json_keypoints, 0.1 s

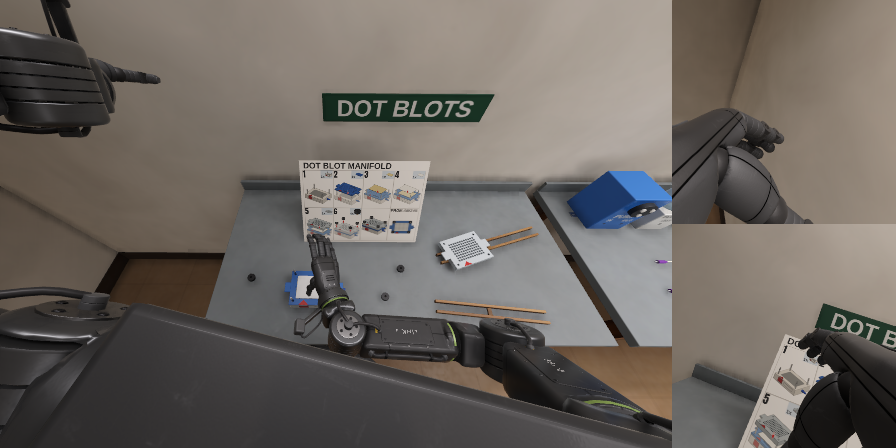R 327 138 221, 41 57 -71, 80 14 58, 81, tips 12 -31 89, 18 110 90, 3 111 91, -11 111 88, -25 104 72. L 423 434 579, 89 9 -45, 12 -99 4, 81, tips 13 10 103, 18 -89 104, 3 -90 105, -11 -90 102, -24 -88 86. Base. Camera 119 20 748, 54 12 -83, 22 -98 0
{"right": {"points": [277.5, 68.8, 305.9, 287.0, 130.5, 191.8, 367.6, 144.5, 250.4], "thumb": [12.4, -31.0, 89.3], "index": [17.8, 110.0, 89.8], "middle": [3.4, 110.7, 90.8], "ring": [-10.8, 110.7, 87.9], "little": [-25.3, 103.7, 71.7]}, "left": {"points": [316.1, 423.1, 632.5, 429.1, 384.3, 581.0, 416.6, 484.1, 576.7], "thumb": [12.6, 10.3, 103.3], "index": [17.8, -89.0, 104.3], "middle": [3.3, -89.5, 105.3], "ring": [-10.6, -90.1, 102.1], "little": [-23.6, -87.9, 85.7]}, "base": [0.0, 0.0, 0.000]}

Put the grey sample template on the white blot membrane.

{"right": {"points": [276.6, 69.0, 306.1, 286.2, 130.7, 192.0, 366.7, 144.7, 250.6], "thumb": [12.4, -31.4, 89.2], "index": [18.0, 110.0, 89.6], "middle": [3.3, 110.7, 91.0], "ring": [-10.7, 111.1, 87.6], "little": [-26.1, 105.4, 69.6]}, "left": {"points": [314.8, 423.4, 632.8, 427.8, 384.8, 581.1, 415.3, 484.5, 577.0]}, "base": [12.0, -17.9, -0.017]}
